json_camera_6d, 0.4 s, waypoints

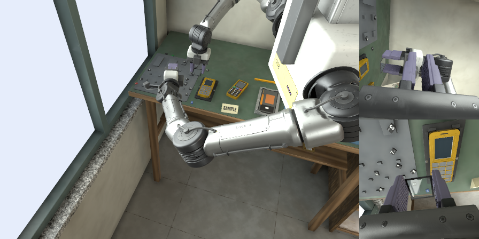R 85 -236 1322, -1 66 75, 96 20 -17, 41. L -27 -212 1192, 8 -74 66, 0 -66 -75, 14. Base. Camera 1787, 1 -67 -74
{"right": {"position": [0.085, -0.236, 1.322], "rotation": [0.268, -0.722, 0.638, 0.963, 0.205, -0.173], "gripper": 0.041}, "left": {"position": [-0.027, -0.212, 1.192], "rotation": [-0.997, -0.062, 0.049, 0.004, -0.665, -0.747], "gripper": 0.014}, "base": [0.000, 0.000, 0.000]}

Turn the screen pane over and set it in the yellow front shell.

{"right": {"position": [0.143, -0.205, 1.378], "rotation": [0.325, -0.701, 0.634, 0.945, 0.250, -0.208], "gripper": 0.036}, "left": {"position": [-0.027, -0.212, 1.192], "rotation": [-0.997, -0.062, 0.048, 0.005, -0.664, -0.747], "gripper": 0.014}, "base": [0.000, 0.000, 0.000]}
